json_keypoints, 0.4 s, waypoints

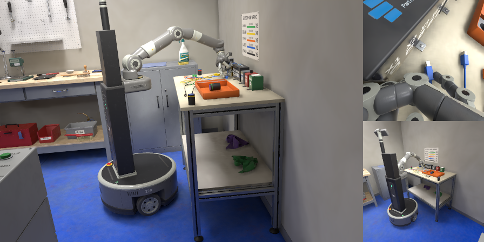R 753 -94 882, -11 -60 -79, -95 -16 26, 7, tips 0 -1 165, 30 -52 60, 0 29 181, -30 -53 59. Base. Camera -406 -2128 1274, 33 89 -30, 93 -37 -8
{"arm": {"points": [766.3, -21.8, 976.8, 766.4, -92.1, 878.6, 740.5, -96.6, 885.6], "thumb": [0.0, -1.3, 165.4], "index": [30.3, -52.3, 60.2], "middle": [0.0, 29.2, 181.5], "ring": [-30.3, -53.2, 58.9]}, "base": [0.0, 0.0, 0.000]}

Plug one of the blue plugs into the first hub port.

{"arm": {"points": [765.6, -20.2, 1010.8, 761.2, -91.0, 913.5, 742.1, -94.0, 918.6], "thumb": [0.0, 7.4, 159.2], "index": [30.3, -51.4, 58.0], "middle": [0.0, 7.5, 175.0], "ring": [-30.3, -52.4, 56.6]}, "base": [0.1, 0.0, 0.001]}
